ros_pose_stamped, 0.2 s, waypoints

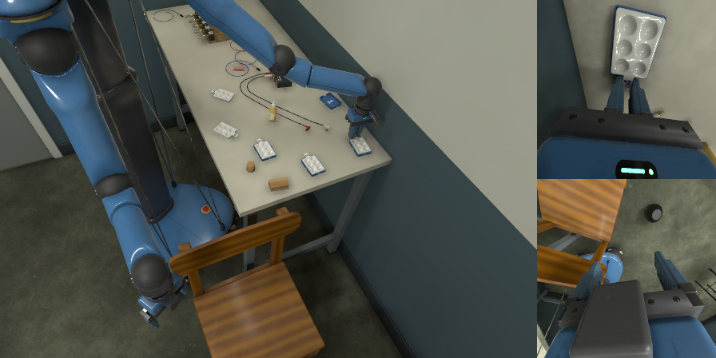R 495 -404 59, 0 0 -100, 0 -100 0, 94. L 603 494 20, 0 0 -100, -61 -79 0, 14. Base. Camera 825 -522 1000, -30 52 -80, 83 56 6
right_pose: {position: {x: 0.4947, y: -0.4040, z: 0.0592}, orientation: {x: -1.000, y: 0.000, z: 0.000, w: 0.000}}
right_gripper: {position: 0.0940}
left_pose: {position: {x: 0.6029, y: 0.4940, z: 0.0196}, orientation: {x: -0.947, y: 0.321, z: 0.001, w: 0.001}}
left_gripper: {position: 0.0141}
base: {forward: 0.0000, left: 0.0000, turn_left: 0.000}

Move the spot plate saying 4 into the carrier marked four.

right_pose: {position: {x: 0.4948, y: -0.4037, z: 0.0593}, orientation: {x: -1.000, y: 0.000, z: 0.000, w: 0.000}}
left_pose: {position: {x: 0.6035, y: 0.4942, z: 0.0160}, orientation: {x: -0.947, y: 0.321, z: 0.000, w: 0.001}}
left_gripper: {position: 0.0000}
base: {forward: 0.0000, left: 0.0001, turn_left: 0.000}
